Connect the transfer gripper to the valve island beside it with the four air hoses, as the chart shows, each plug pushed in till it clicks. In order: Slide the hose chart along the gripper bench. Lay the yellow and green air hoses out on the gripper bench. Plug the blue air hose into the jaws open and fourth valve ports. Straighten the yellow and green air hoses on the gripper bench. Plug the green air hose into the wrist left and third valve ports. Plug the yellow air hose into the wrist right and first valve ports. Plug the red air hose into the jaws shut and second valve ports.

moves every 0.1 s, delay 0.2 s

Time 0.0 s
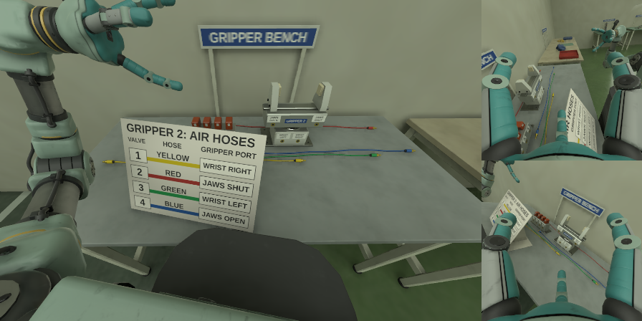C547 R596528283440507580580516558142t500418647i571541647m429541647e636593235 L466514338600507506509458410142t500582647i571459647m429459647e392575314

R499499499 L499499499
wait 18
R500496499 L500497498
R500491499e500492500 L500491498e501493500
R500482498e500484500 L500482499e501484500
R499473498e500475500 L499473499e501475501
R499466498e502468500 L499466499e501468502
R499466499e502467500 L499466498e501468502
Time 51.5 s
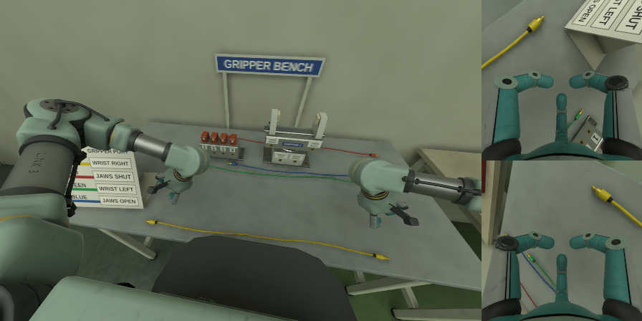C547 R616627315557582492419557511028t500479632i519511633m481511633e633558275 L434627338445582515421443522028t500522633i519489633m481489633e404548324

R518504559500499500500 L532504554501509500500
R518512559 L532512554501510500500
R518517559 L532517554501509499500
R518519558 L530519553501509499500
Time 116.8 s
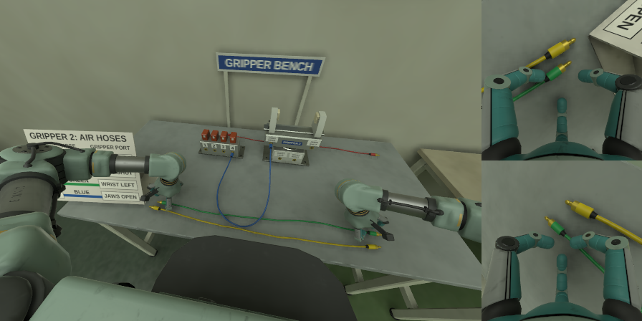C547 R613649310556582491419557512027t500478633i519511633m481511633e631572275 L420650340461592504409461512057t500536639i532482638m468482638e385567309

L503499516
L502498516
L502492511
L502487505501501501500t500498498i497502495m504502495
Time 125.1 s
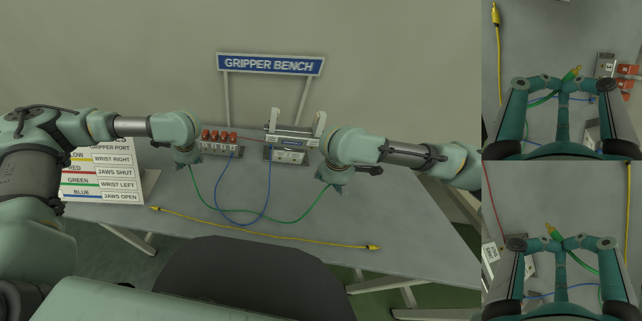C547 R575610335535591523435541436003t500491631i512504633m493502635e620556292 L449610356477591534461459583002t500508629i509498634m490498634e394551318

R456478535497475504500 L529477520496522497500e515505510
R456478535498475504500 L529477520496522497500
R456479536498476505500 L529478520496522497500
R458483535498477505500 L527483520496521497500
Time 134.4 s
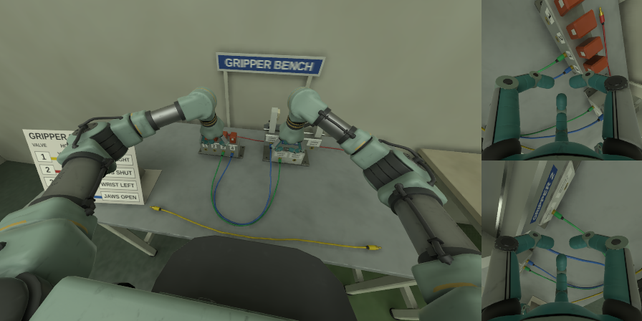C547 R545610376502598522487522403027t500478632i519511632m481510633e588570311 L473610386506593536514463592027t500521633i518489633m481489633e411563327

R522500460498519496500 L481500469500481503500
R526510454503521494500 L478509466503477503500
R529514451505522493500 L476513464504476503500
R530516450506523492500 L475516464505476503500
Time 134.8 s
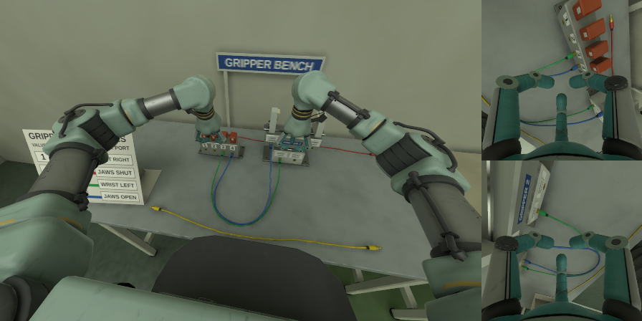C547 R548604367506599509474510404027t500478632i519511632m481510633e592561311 L469604379499595531503469595027t500521633i518489633m481489633e409556326

R530517451506524492500 L474517464505475503500
R529517451506524492500e530497479 L474516465505475503500
R529517452506524493500 L474516465504475504500
R529517451506523493500 L474516464504475504500
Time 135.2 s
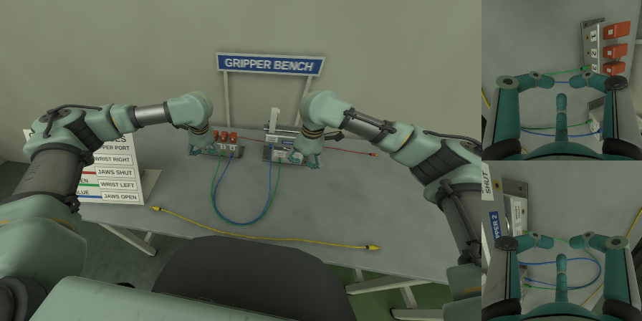C547 R558609353516598513452519415027t500478632i519511632m481510633e605559304 L461609369487593534479464591027t500521633i518489633m481489633e402554323

R530517452506524492500 L475517464504475504500
R530517452506524492500 L475517465505475503500
R530518452506524492500 L475518465505475503500
R529519452505524492500 L474519465505475503500
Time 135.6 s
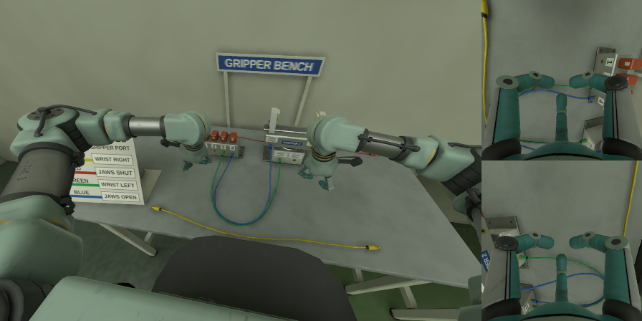C547 R568615338528595514434530431027t500478632i519511632m481510633e614558297 L452615358474591533457458580027t500521633i518489633m481489633e400552322

R529521452506523492500 L474520464505475504500
R529521452506524492500 L474521464505475504500
R529522452506524492500e512505487 L474522465505475504500
R529521452506524492500 L474521466505475504500
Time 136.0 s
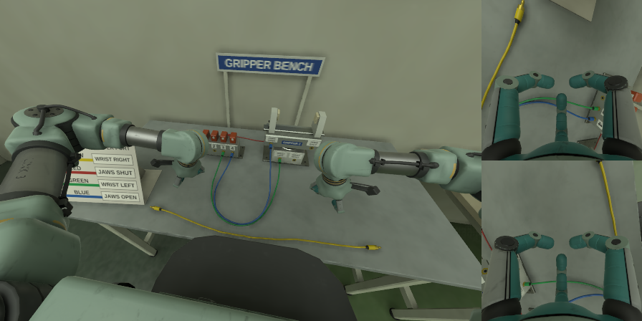C547 R578622323540591512421540453027t500478632i519511632m481510633e620555292 L444621347462588530438452563027t500521633i518489633m481489633e398551321

R529522452506523492500 L474521466505475503500
R528521454506523492500 L475520466505475503500e498510499
R526519457506521493500 L477519468504477503500e497510499
R521515465504517494500 L481516474503482503500
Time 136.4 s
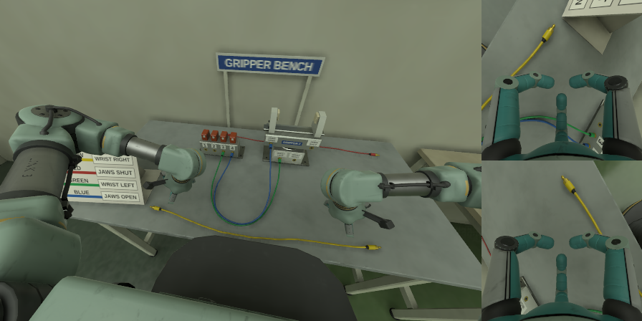C547 R588629308550586507416550478027t500478632i519511632m481510633e623556288 L435628336451584523426447541027t500521633i518489633m481489633e399551322

R515511474503512496500 L486511481502487502500
R509506485 L492506489
R504502493501504499500 L496502494501496500500
hold
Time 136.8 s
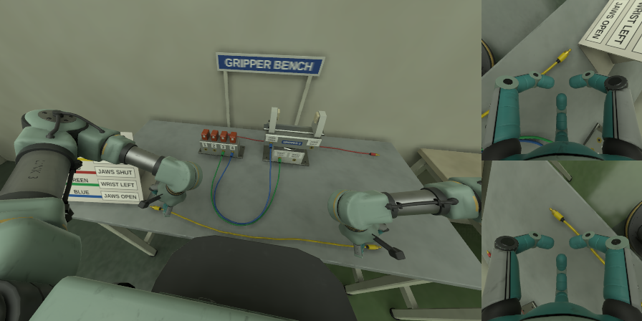C547 R596634296556583501417556498027t500478632i519511632m481510633e626558285 L428634327445582515421443522027t500521633i518489633m481489633e398554321

hold
hold
hold
R500499499 L499499500
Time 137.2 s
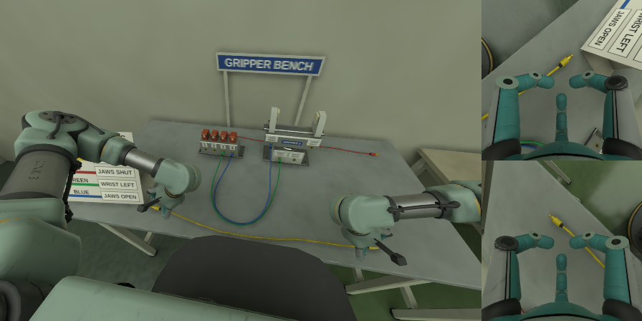C547 R597635295557582499418557501027t500478632i519511632m481510633e627558284 L427634325444582513420443519027t500521633i518489633m481489633e398554321

R505504499 L496504501
R511511500 L490511502
R519521500 L483521504500499500500
R526528500 L477528505
R529532500 L474532506500498500500
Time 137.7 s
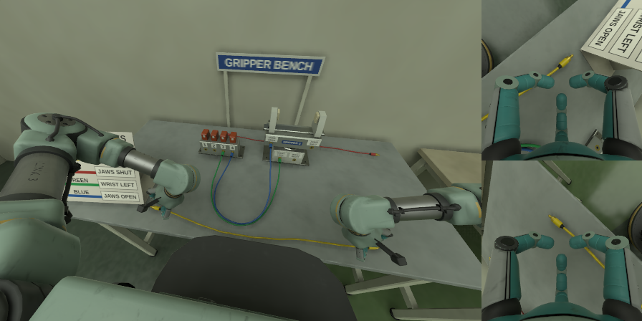C547 R599637295557582499418557501027t500478632i519511632m481510633e627559283 L426636326444582513420443519027t500521633i518489633m481489633e397555320

R528531500500499500500 L475532505
R521527499 L481528504
R513522499 L487523502500500500500
R507516499 L494516501
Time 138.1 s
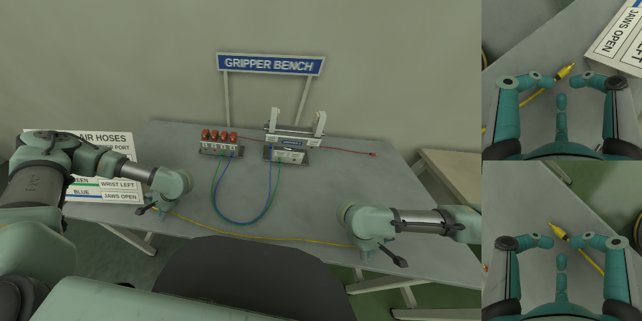C547 R607647295557582499418557501027t500478632i519511632m481510633e632567274 L418647328444582512420443517027t500521633i518489633m481489633e391563315

R503512499 L497511500
L499506499
hold
hold
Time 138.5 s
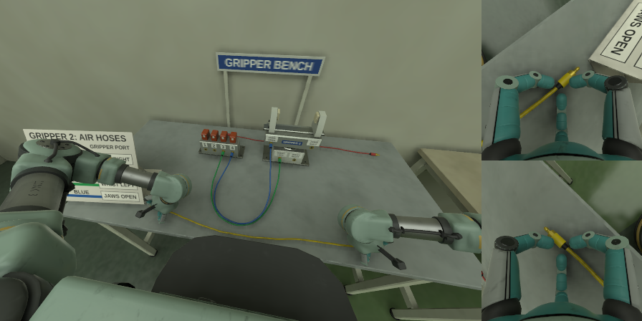C547 R610653295557582499418557500027t500478632i519510632m481510633e633571271 L416652329444582512420443517027t500521633i518489633m481489633e389567313

Rt500505500i497499500m504499500 Lt500495500i497502500m503502500
R500501499t500506500i496499500 Li496502500m504502500
L499501499t500495499m504502500
Rt500504500i496499500m504499500 Lt500496500i496502500m504502500
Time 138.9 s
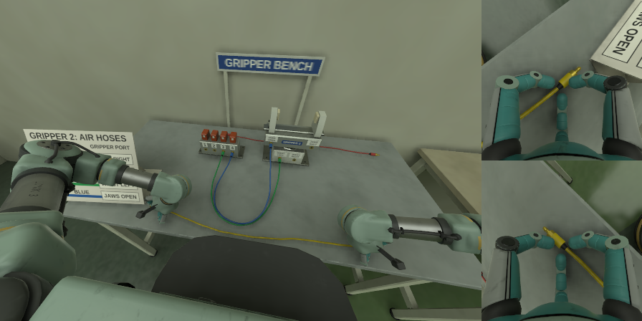C547 R610653296557582500418557500024t500480632i518509632m482509632e633571271 L416653329444582512420443517023t500519633i517491632m482491632e389568313

Rt500499501i496499501m504499501 Lt500501500i496502500m504502500
Rt500498501i496498501m504498501 Li496502500m504502500
Rt500498500i496498500m504498500 Li496502500m504502500
Ri496498500m505498500 Li496502500m504502500
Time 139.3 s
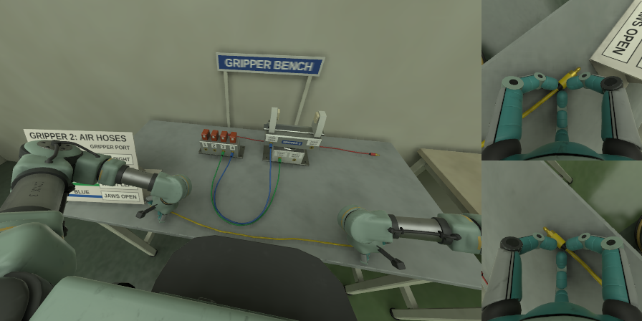C547 R610653296557582500418557500016t500483632i514508632m487507633e633571271 L416653329444582512420443517015t500517632i513493632m487493632e389568313

Ri500501500m505498500 Li498501500m504502500
Rm505498500 Li500499500m504502500
Rt500502500i497499499m502499499 Lt500497499i497501498m503501498
Rt500504498i494498497m504498496 Lt500496498i494503496m505502496
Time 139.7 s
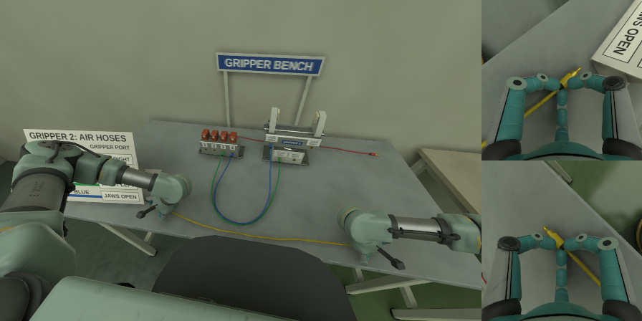C547 R610653296557582500418557500012t500481632i511506633m491505633e633571271 L416653329444582512420443517011t500518632i510495633m490495633e389568313

Rm504498496
Rt500504498i494498497
R500500499 L499500499
hold
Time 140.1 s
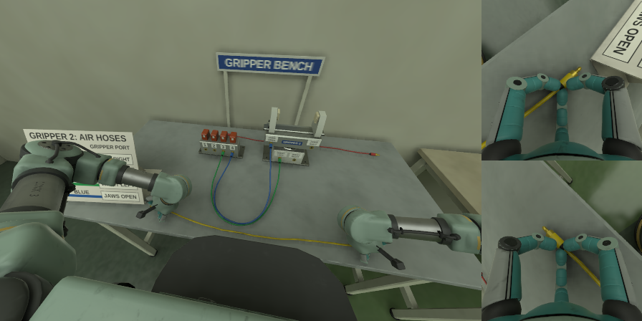C547 R610653296557582499418557500010t500483631i511505632m491504632e633571271 L416653329444582512420443517009t500516631i510495632m490495633e389568313

hold
hold
L499499499
R500497499 L499496499
R500492499 L500492499
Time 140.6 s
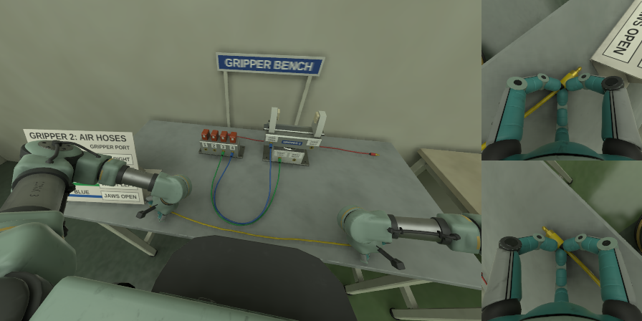C547 R610653296557582499418557500009t500484630i510505632m491504632e633571271 L416653329444582512420443517009t500516630i510495632m490496632e389568313

R500486499 L500485499
R500481499t500502500i495498497m505498497 L500481499t500498500
R500482498t500502500i494497497m506498496 L500482499t500498500i494502496m506502496
R500485498t500502500i493497496m507498496 L500485499t500497500i493503496m507503496
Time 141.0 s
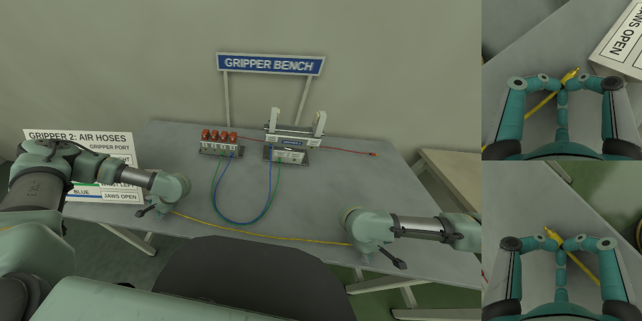C547 R610651295557582499418557500008t500485630i510505632m491504632e633570270 L416651329444582512420443518008t500515630i510496632m490496632e389567313

R500491499t500503499i492497495m508497495 Lt500497499i492503495m508503495
Rt500503499i491496495m509496494 Li491504494m509504494
R500497500t500504499i491496494m510496493 Lt500496498i490505493m510504493
Ri490495493m511496492 Lm511505493
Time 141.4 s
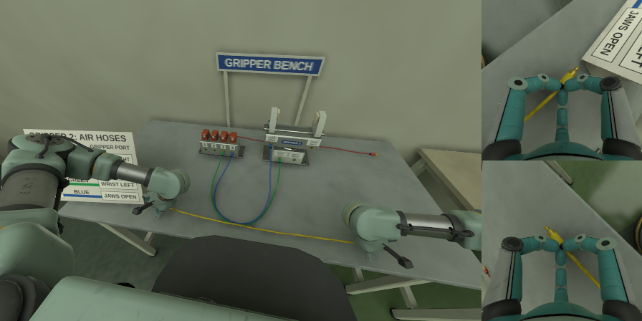C547 R610647295557582499418557500007t500487630i510505632m491504633e634567270 L416647329444582512420443517007t500513630i510496632m490496633e388563313

Rt500504498i489495492m512495491 Lt500496498i489505492m512505492
Rt500504499i488495492m513495491 Lt500496498i488506491m512506491
Rt500503499i487495491m514495491 Lt500496499i487505491m513505491
Rt500503499i486495491m515495490 L499498499i486505491
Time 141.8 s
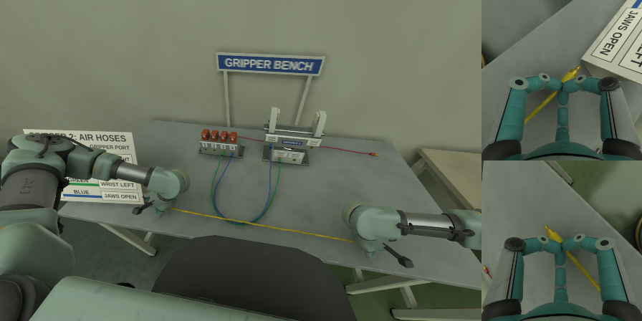C547 R610647295557582499418557500004t500490629i510503632m491502633e634567270 L416646329444582512420443517003t500510628i510497632m491498633e388563313

Rt500503499
Lm514505490
Ri486494490 Lt500497499i486505490m515505490
Rt500503499
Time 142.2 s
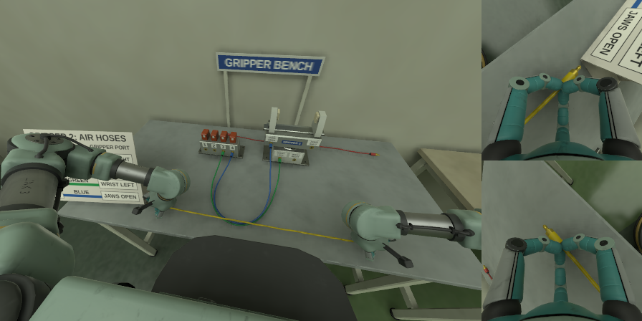C547 R610646295557582499418557500003t500491629i509503633m491502633e634567270 L416646329444582512420443517002t500508628i509498633m491498633e388563313

hold
hold
Ri485494490m516494489
R500497500500499500500 L499497500500501500500
R498491503500497500500 L501491502499503500500
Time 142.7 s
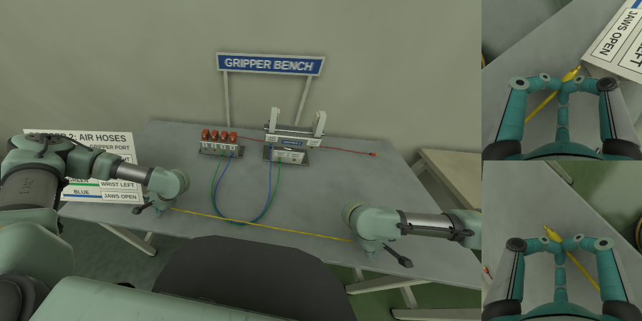C547 R610646295557582499418557500002t500491629i509503633m491502634e634567270 L416646329444582512420443518002t500508629i509497633m491498633e388563313

R495480507499493501500t500504498i485494489 L503481505499507499500
R490465514498488502500 L506466511498513498500
R486453521497483503500 L509454516497518498500
R481447526497480504500 L511447520496522497500
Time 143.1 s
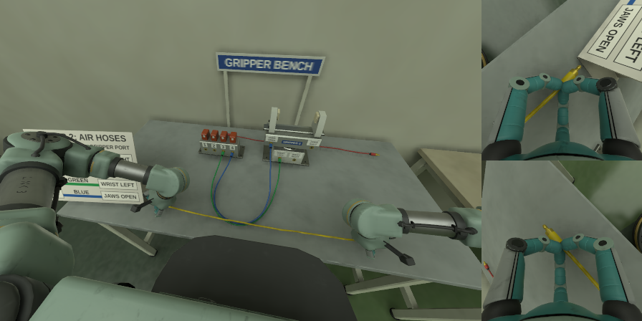C547 R609643297557582501418557497002t500491630i509502634m491501634e634566270 L416643330445582513420443521002t500508629i509498633m491498634e388562313

R478448530496478504500 L513447522495523497500t500498499i487505491m513505490
R475454533496477504500 L515454524495524497500
R472462536496476504500e491486517 L517462525495525497500
R470469537496476504500 L519470526495525497500
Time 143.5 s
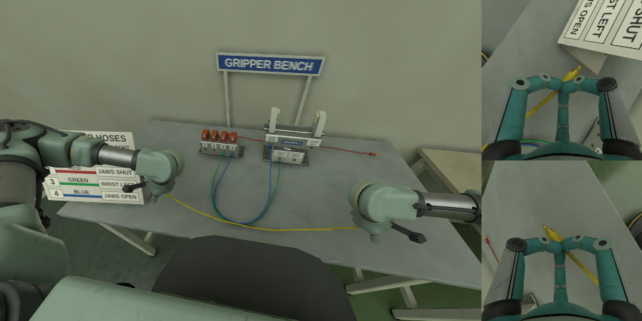C547 R603628306552585510418553477002t500491630i509502634m491501634e634557272 L420627337452585522426447542002t500508629i509498633m491498634e385553311

R468474538497476505500 L520473528495525497500
R467476539497476505500 L520475528495525497500
R467476539497476505500 L519476528496525496500
R468476539497476504500 L519476527496525496500
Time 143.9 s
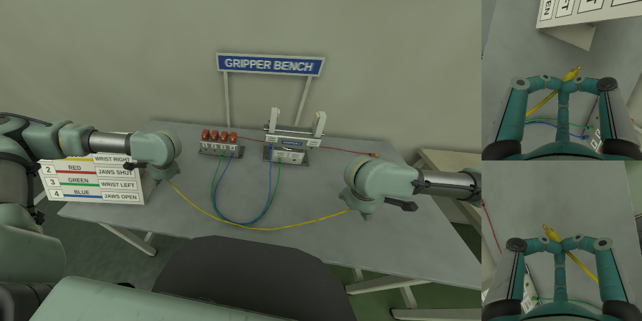C547 R593618318544588519425547453002t500491630i509502634m491501634e631553278 L426618346462588529439453564002t500509629i509498633m491498634e383549310

R468476538497477504500 L519476527496525496500
R468476539497477504500 L519476527495525497500
R468476539496477505500 L520476527495525497500
R468476539496476505500 L520476528495525496500
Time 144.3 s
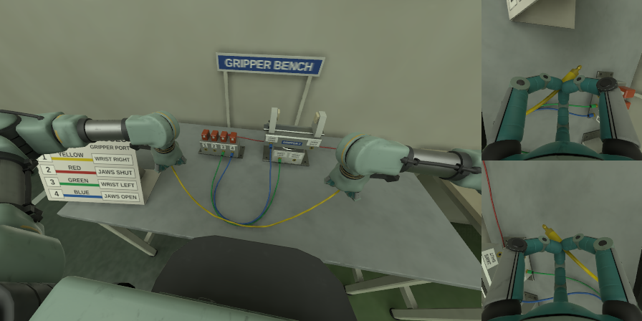C547 R583611331534591526438542434002t500491630i509502634m491501634e627552284 L433611355474591533457459580002t500509629i509498633m491498634e383548309

R467476539496476505500 L520476528496526496500
R468476539497476505500 L520476528496526496500
R468478538497476505500 L519478527496525497500t500499500i488504492m512503492
R471485537499478504500e477513521 L518484526497523497500
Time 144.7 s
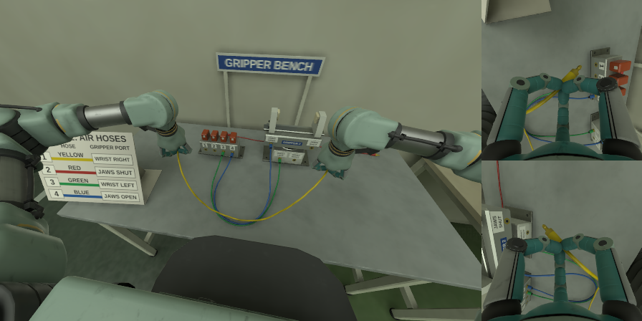C547 R572604344522593528456535418002t500491630i509502634m491501634e621551291 L439604364487593533480465591002t500509629i509498633m491498634e385547311

R476497534501480503500e479523518 L516495525500520497500
R484517530504485501500 L513515523504516497500
R491536525508489500500 L509535521508512498500
R498554521511493499500 L506552519511508498500t500498499i487504491m513504491
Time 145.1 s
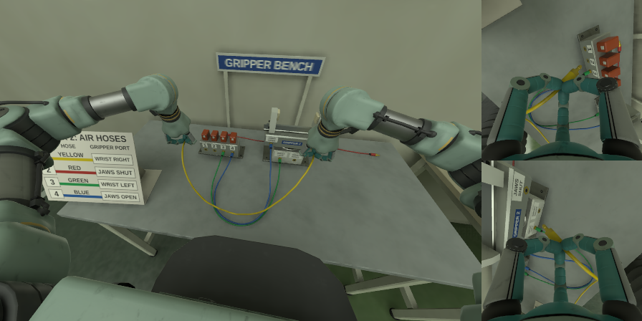C547 R562600356511595530475532409002t500491630i509502634m491501634e614554298 L445600373498595532502468595002t500509629i509498634m491498634e388548313

R501564518513495498500 L504562517513505498500t500497499i486505490m514504490
R504569517514497498500 L503567517514503497500t500496498i485505489m515505489
R504570516515497498500 L503568516514503497500
R504568516515497498500 L503566516514503498500i485506489
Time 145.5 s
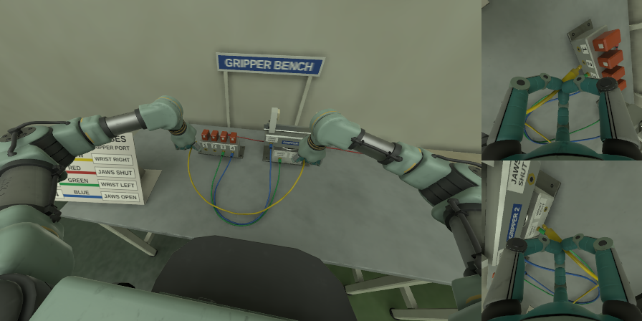C547 R561617364509591541483542411002t500491630i509502634m491501634e611569297 L447616380504591542510458590002t500509629i509498634m491498634e389559313

R503563514514497498500 L503561514513503498500
R503550511511498498500 L503549510511502499500
R502535507508498499500 L501535507508502499500
R501519503 L501519503505501499500
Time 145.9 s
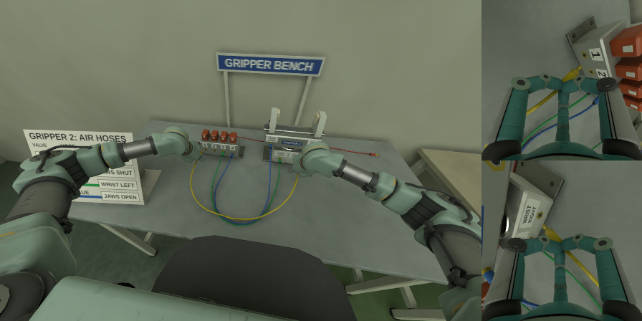C547 R562639370509584554487555417002t500491630i509502634m491501634e610587292 L448637386507584554511445583002t500508629i509498634m491498634e389574311

hold
hold
R501499498501500500500
hold
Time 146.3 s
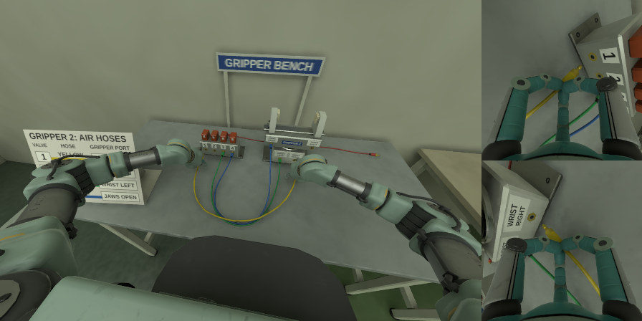C547 R562646371509581558489559420002t500491630i509502634m491501634e609593289 L448644388509581559512441580002t500508629i509498634m491498634e390580309

hold
R500498503 L501498503
R501498507501499500500 L502498507
R501498513502498500500 L504497513
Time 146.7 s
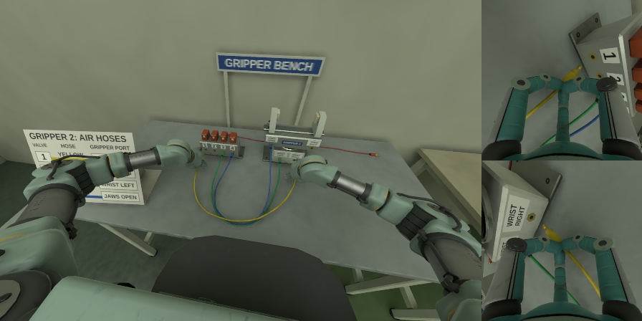C547 R562646371509580559489560421002t500491630i509502634m491501634e609593289 L448644388509581559512441580002t500508629i509498634m491498634e390580309

R502498515 L505497515
R502498514 L505497515
R502498512501499500500 L504498512
R501498509 L502498510
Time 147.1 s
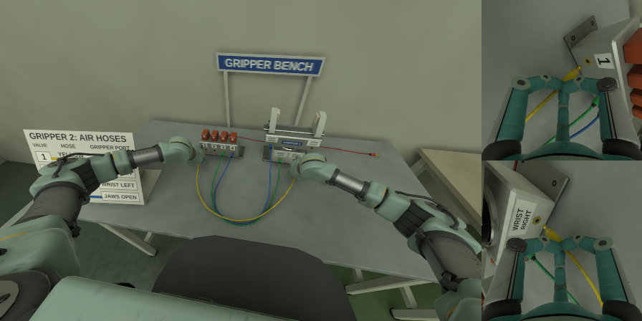C547 R562646376508579560490561421002t500491630i509502634m491501634e608593290 L449644392509581559512441580002t500508629i509498634m491498634e392580311

R501498508 L501498508
R501498507 L502497507
R502498508 L502498507
R502498507 L502498507
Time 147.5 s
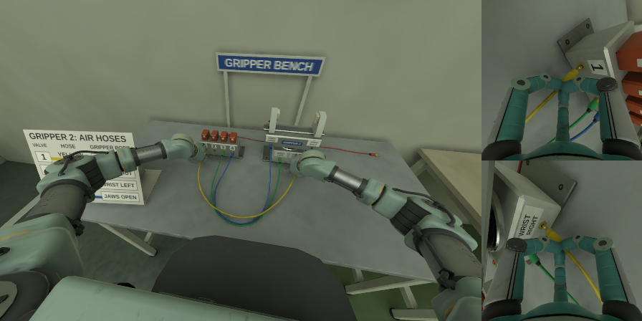C547 R563645379508579561490561421002t500491630i509502634m491501634e606592291 L450644396509581559512441580002t500508629i509498634m491498634e395580313

R502498507 L501498507
R502499507t500504498 L501498507t500496498m516506488
R502499506
Rm517494488
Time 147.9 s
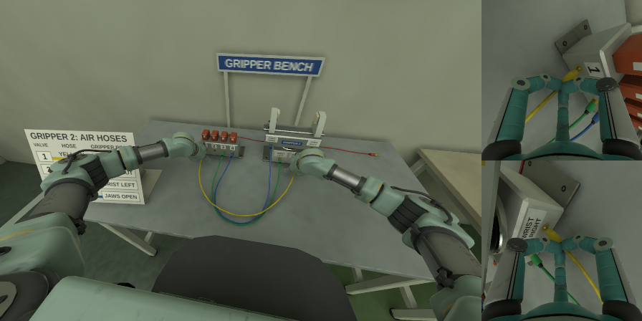C547 R563645382508579561490561421002t500492629i509503634m491502634e606592293 L450644398509581558512441580002t500508629i509498634m491498634e397580315

hold
Rt500504498
hold
R501498503
R502498505 L501498504
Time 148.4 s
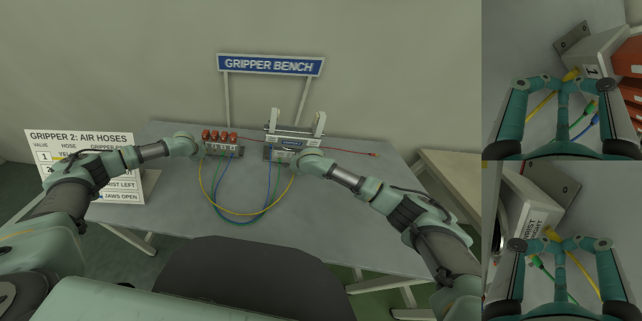C547 R563645382508579561491561421002t500492629i509503634m491502635e605592294 L451644399509581558512441580002t500508629i509497634m491498634e397580316

R502498508 L502498507
R503498511i484493488 L502498510
R503498513 L502498513
R503498515 L502497515i484507488
R503498515m517492487 L502498515
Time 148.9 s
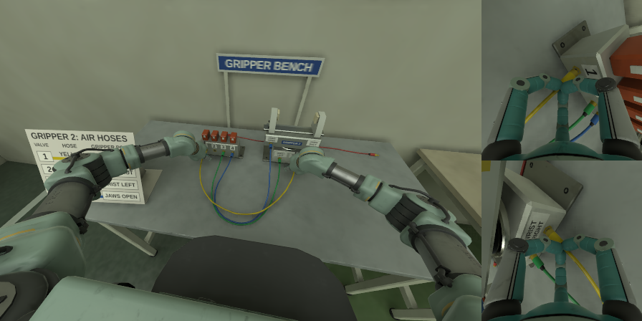C546 R563645384508579560490561421002t500493629i509504634m491503635e605592295 L451644400509581558512441580002t500507629i509497634m491497634e398580317

Rt500503498
R502498507 L502498507
R501499502 L501498502
R500499498 L500499497
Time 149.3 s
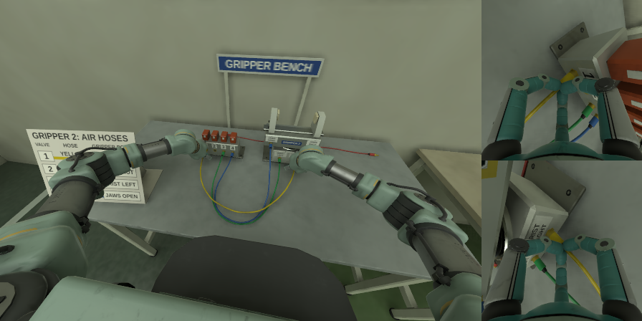C546 R564645386508579560490561421002t500494629i509505634m491504635e603592297 L451644403509581558512441580002t500506629i509495634m491496634e400580319

R500500494 L499499494
R499500493 L499499493
hold
hold
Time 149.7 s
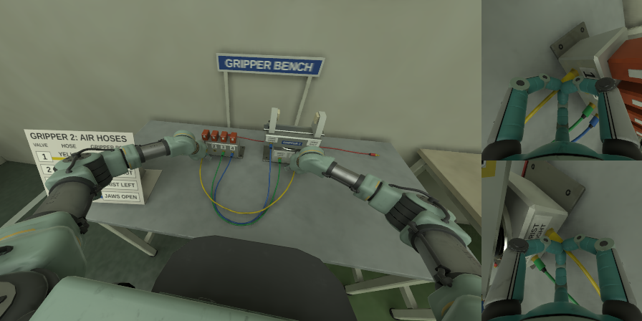C547 R564645383508579561490561422002t500493629i509504634m491503635e604592294 L451644400509581559512441580002t500507629i509497634m491497634e398580316

L500498495t500496498
hold
hold
hold
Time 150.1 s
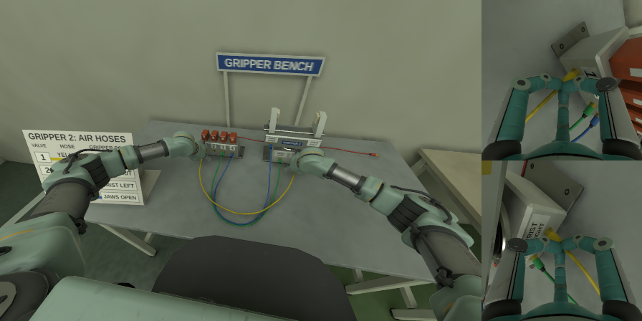C547 R563645382508579561490561422002t500492630i509502634m491501635e605592292 L450644399509580559512441580002t500508630i509498634m491499634e397580314

R500498498 L500498498
hold
hold
hold
Lm516506488
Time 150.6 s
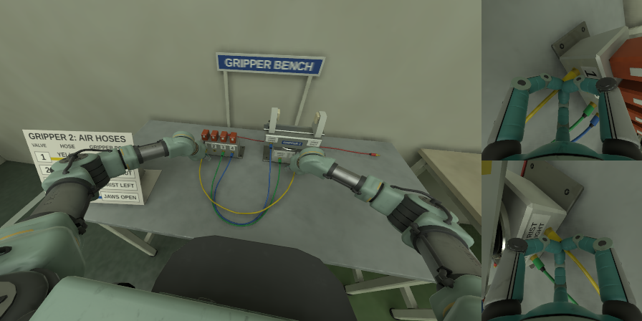C547 R563645382508579561490561422002t500492630i509502634m491501635e605592292 L450644399509580559512441580002t500508630i509498634m491499634e397580314

Rt500503498i488496490m513496489 Lt500497498i488504490m512504490
Rt500497501i497501495m503502495 Lt500503501i497498495m503498495
Rt500492502i505506497m495506497 Lt500508503i505494498m495494498
Rt500491502i507507498m493508498 Lt500509503i507493499m493493499
Rt500491503i507507500m492508500 Lt500508503i508493500m493492500
Rt500496501m495504501 Lt500505501i505496500m496496500
Ri501501501m498501501 Lt500502500i502499500
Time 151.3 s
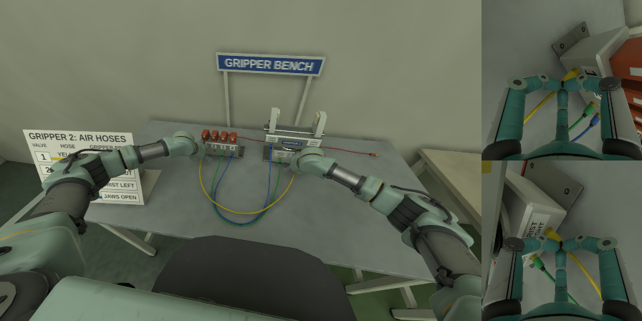C547 R563645382508579561490561422011t500485631i512506631m489505632e605592293 L450644399509580559512441580011t500514632i511494632m488495632e397580314

hold
Rt500501500m501500500 L501498498t500499500
R500497498 L501496498i499500500
R500493497 L501492497
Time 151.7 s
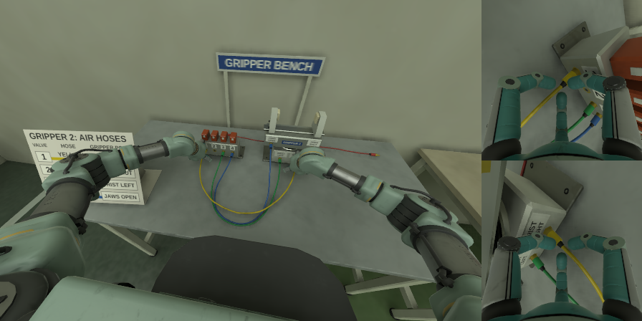C547 R563645382508579561490561421021t500481632i516510633m484509633e605592293 L450644399509581559512441580021t500519632i516491632m484491632e397580315

R500486496t500497500i502501500m498501500 L500486496t500503500i502498500m498499500
R500475494498501500500i503501500m497501500 L500475494499500500500m497499500
R499464491495501501500t500497500 L499464490498500500500t500503500
R498451489490501502500 L499451488496500501500
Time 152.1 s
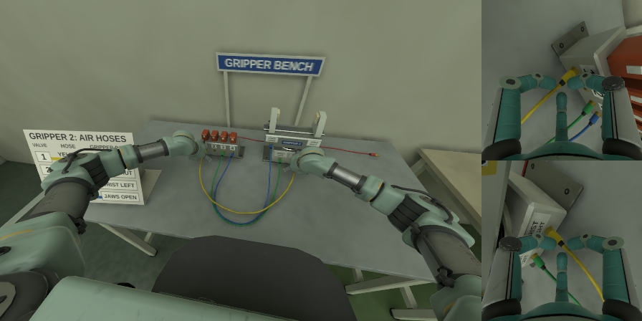C547 R563644382508579561490561422021t500482633i516509633m484510633e606591293 L451643398509581559512441580021t500518633i516491632m484490632e397579315

R498441486485501502500 L498443485493500501500
R498433485481501503500 L498436484491500502500
R498429484478501503500 L498433483489500502500
R501431484477502503500 L499434483489500502500
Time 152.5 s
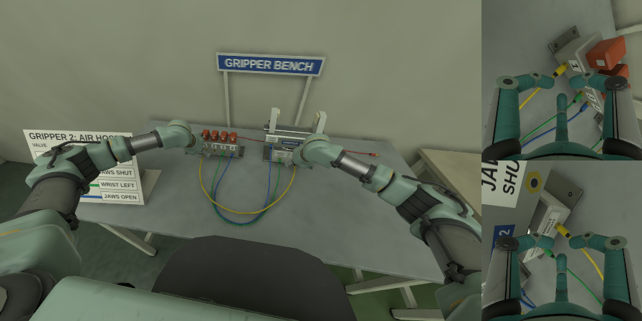C547 R563631379507584554489554417026t500479633i518510633m482510633e608583296 L450630395508582556512443582026t500521633i518489632m481490632e394572315

R506436483479504503500 L499438484490500502500
R520450481483508501500 L499449485
R535465478489513499500 L499460486
R550480476494517496500 L500472487500500500500
